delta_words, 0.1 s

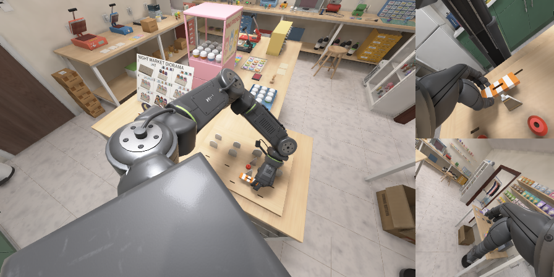R 549 162 -134, 32 92 21, 78 -38 50, 81, tips 13 -10 103, 18 89 104, 3 90 105, -11 90 102, -24 88 86. L 201 590 204, -11 99 0, 45 5 89, 21, tips 12 -21 104, 20 -54 106, 5 -55 105, -8 -35 47, -18 -35 43. Base. Head 57 54. Camera 1474, 0 80 59, 100 0 0

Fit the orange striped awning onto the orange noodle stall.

R right 0t500500500r500500500 L up 5 tipaway 0 close 15t502484496i499509498m499506498r500499499l500500500 B500500500 E499500
